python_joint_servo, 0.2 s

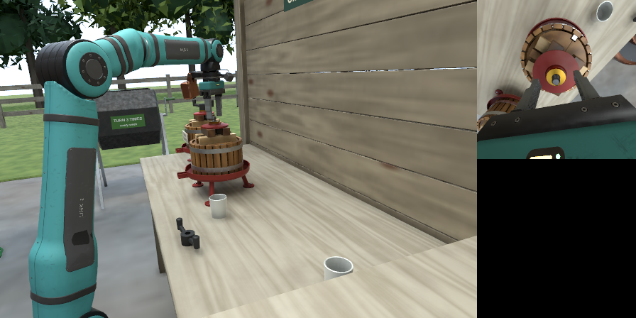R joints -23 9 80 -1 91 -92, 693 266 309, 1 -1 -100, -90 -43 0, 64. Camera 2 -716 457, 61 75 -26, 77 -64 -5
arm.servo_j([-0.403, 0.151, 1.401, -0.014, 1.584, -1.608])
arm.gripper.move(0.064)

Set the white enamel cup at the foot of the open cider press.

arm.servo_j([-0.372, 0.101, 1.428, -0.108, 1.595, -1.695])
